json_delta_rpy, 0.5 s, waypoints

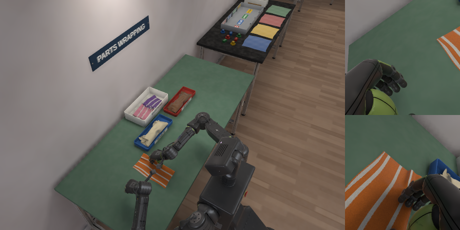R 490 -55 25, 1 0 -100, 100 0 1, 45, tips 15 17 124, 21 77 126, 4 77 125, -12 77 121, -28 79 109. L 467 169 80, -1 -13 -99, -100 0 1, 46, tips 15 -17 125, 21 -77 125, 4 -77 125, -13 -77 122, -28 -79 109. Base. Camera -74 611 1407, 37 -57 -73, -85 -53 -1

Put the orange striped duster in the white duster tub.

{"right": {"position": {"x": 0.1, "y": -0.6, "z": -9.3}, "thumb": {"thumb_x": 0.1, "thumb_y": -0.7, "thumb_z": 0.0}, "index": {"index_x": 0.0, "index_y": 0.1, "index_z": 0.0}, "middle": {"middle_x": 0.0, "middle_y": -0.4, "middle_z": -0.1}, "ring": {"ring_x": 0.0, "ring_y": 0.1, "ring_z": 0.0}, "little": {"little_x": 0.0, "little_y": 0.2, "little_z": 0.0}}, "left": {"position": {"x": 0.0, "y": -0.1, "z": 0.0}, "rotation": {"roll": -0.1, "pitch": 0.0, "yaw": 0.0}, "grip": 0.47, "thumb": {"thumb_x": 0.1, "thumb_y": 0.1, "thumb_z": 0.0}, "index": {"index_x": 0.0, "index_y": -0.1, "index_z": 0.0}, "middle": {"middle_x": 0.0, "middle_y": 0.4, "middle_z": -0.1}, "ring": {"ring_x": 0.0, "ring_y": 0.2, "ring_z": -0.1}, "little": {"little_x": 0.1, "little_y": 0.3, "little_z": -0.1}}, "base": {"forward": 0.0, "left": 0.1, "turn_left": 0.0}}
